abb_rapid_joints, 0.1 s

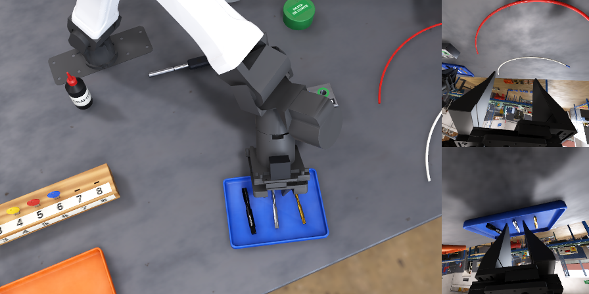R joints 31 25 100 31 116 44, 455 -114 19, 54 -18 -82, 32 95 0, 28. L joints -15 -13 117 54 66 -37, 335 329 127, 45 -30 -84, 46 88 -7, 75. Camera 695 -276 809, -40 13 -91, 39 92 -4
T_ROB_R: MoveAbsJ [31.3,24.9,100.5,30.7,115.8,44.2], vmax, fine, tool0;
T_ROB_R: g_MoveTo 28.3;
T_ROB_L: MoveAbsJ [-15.2,-12.9,116.5,53.8,66.3,-36.9], vmax, fine, tool0;
T_ROB_L: g_MoveTo 75.0;

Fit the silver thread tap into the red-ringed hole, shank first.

T_ROB_R: MoveAbsJ [31.3,24.9,100.6,30.4,115.8,44.2], vmax, fine, tool0;
T_ROB_R: g_MoveTo 6.6;
